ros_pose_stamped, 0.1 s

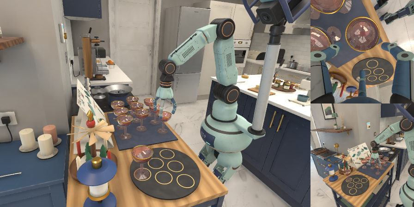R 390 -11 157, 1 1 -100, -41 91 0, 103, tips 0 -59 147, 51 30 147, -51 30 147. Base. Camera 792 816 585, -36 -85 -38, -93 37 6
pose: {position: {x: 0.3897, y: -0.0109, z: 0.1566}, orientation: {x: -0.212, y: 0.977, z: 0.002, w: 0.008}}
gripper: {position: 0.1026}
thumb: {thumb_x: 0.0000, thumb_y: -0.0592, thumb_z: 0.1468}
index: {index_x: 0.0511, index_y: 0.0299, index_z: 0.1469}
middle: {middle_x: -0.0513, middle_y: 0.0300, middle_z: 0.1470}
base: {forward: 0.0000, left: 0.0000, turn_left: 0.000}

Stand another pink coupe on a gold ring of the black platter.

pose: {position: {x: 0.3711, y: -0.0367, z: 0.1506}, orientation: {x: -0.214, y: 0.977, z: -0.002, w: 0.005}}
gripper: {position: 0.1029}
thumb: {thumb_x: 0.0000, thumb_y: -0.0591, thumb_z: 0.1468}
index: {index_x: 0.0520, index_y: 0.0299, index_z: 0.1468}
middle: {middle_x: -0.0512, middle_y: 0.0301, middle_z: 0.1470}
